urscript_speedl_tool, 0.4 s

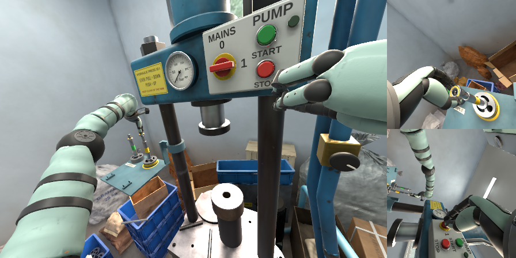R 100 38 149, -5 23 97, -85 -52 7, 0, tips 11 35 104, 18 42 105, 4 42 105. L -324 213 657, 0 100 -1, 35 -1 -94, 24, tips 12 -21 104, 18 -58 105, 4 -58 105. Base. Head 43 10. Camera 1311, -6 34 94, 99 16 0

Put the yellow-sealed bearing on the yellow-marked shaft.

speedl(in_tool([0.000, 0.000, 0.000, 0.00, 0.00, 0.00]), a=5) # right
rq_move(255) # right
set_thumb([0.000, 0.000, 0.000]) # right
set_index([0.000, 0.000, 0.000]) # right
set_middle([0.000, 0.000, 0.000]) # right
speedl(in_tool([0.001, 0.000, 0.014, 0.00, 0.00, 0.00]), a=5) # left
rq_move(226) # left
set_thumb([0.000, 0.000, 0.000]) # left
set_index([0.000, 0.000, 0.000]) # left
set_middle([0.000, 0.000, 0.000]) # left
set_base([0.000, 0.000, 0.000])
set_head([0.00, 0.00])
